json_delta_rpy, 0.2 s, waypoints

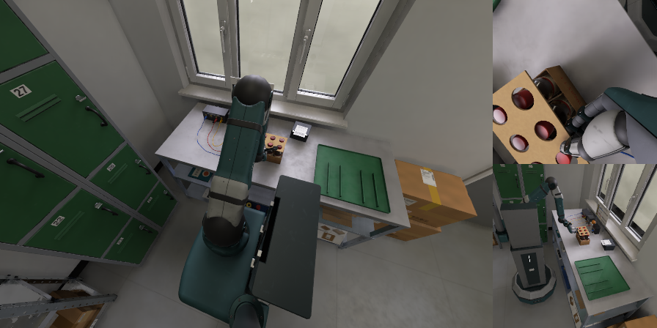R 67 -539 880, 13 -97 -18, -15 16 -98, 1, tips 15 39 125, 24 55 126, 6 55 126. Base. Head -72 54. Camera -37 104 1606, 18 -55 -81, -95 -32 0

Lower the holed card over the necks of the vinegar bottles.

{"arm": {"position": {"x": 0.0, "y": 0.0, "z": 2.0}, "rotation": {"roll": 0.0, "pitch": 0.1, "yaw": 0.0}, "grip": 0.00, "thumb": {"thumb_x": 0.5, "thumb_y": 7.4, "thumb_z": -2.6}, "index": {"index_x": -0.6, "index_y": -3.9, "index_z": -1.6}, "middle": {"middle_x": 0.0, "middle_y": -2.1, "middle_z": -1.0}}, "base": {"forward": 0.1, "left": 0.0, "turn_left": 0.0}}
